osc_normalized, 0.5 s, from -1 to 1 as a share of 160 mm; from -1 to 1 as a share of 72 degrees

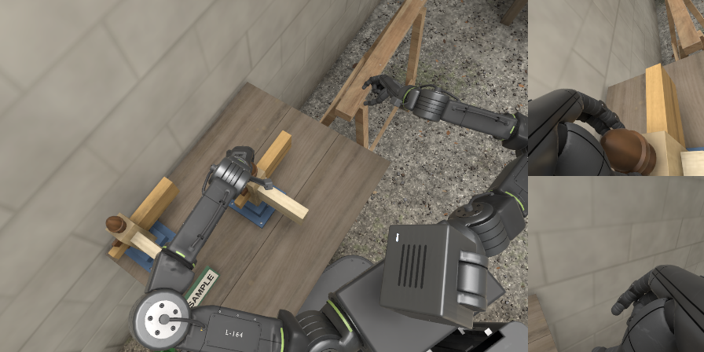R 522 -291 236, 42 49 -77, 85 -51 14, 23, tips 12 15 104, 13 64 105, 6 37 62, -8 33 55, -18 33 50. L 496 119 271, -2 1 -100, -82 58 2, 41, tips 14 -13 104, 20 -66 106, 5 -66 105, -9 -35 48, -18 -35 43. Base. Camera 142 232 1147, 33 -15 -93, -53 -85 -6

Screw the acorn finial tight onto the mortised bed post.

[0.000, 0.000, 0.000, 0.000, 0.000, 0.000, 0.43, 0.000, 0.000, 0.000, 0.000, 0.000, 0.000, 0.000, 0.000, 0.000, 0.000, 0.000, 0.000, 0.000, 0.000, 0.000, 0.002, -0.001, 0.002, 0.004, -0.002, 0.783, 0.00, 0.000, 0.000, 0.000, -0.002, -0.006, -0.005, 0.000, 0.000, 0.000, 0.002, 0.007, 0.015, 0.001, 0.006, 0.010, 0.000, 0.000, 0.000]
